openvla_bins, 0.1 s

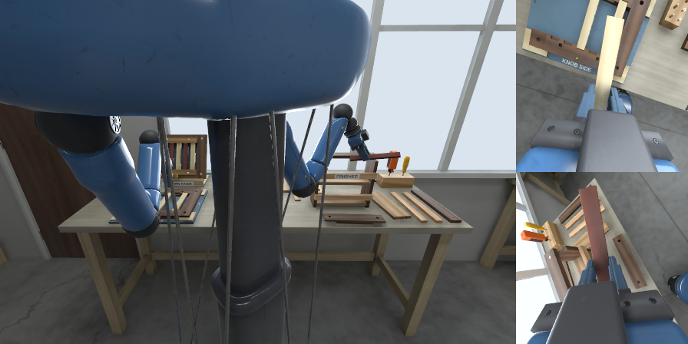R 459 -71 1000, 59 70 41, -30 65 -70, 27. L -403 51 1005, -4 76 65, 99 -6 14, 27. Base. Camera 648, 0 -92 -38

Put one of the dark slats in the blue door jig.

128 128 128 128 128 128 0 128 128 128 128 128 128 0 140 138 126
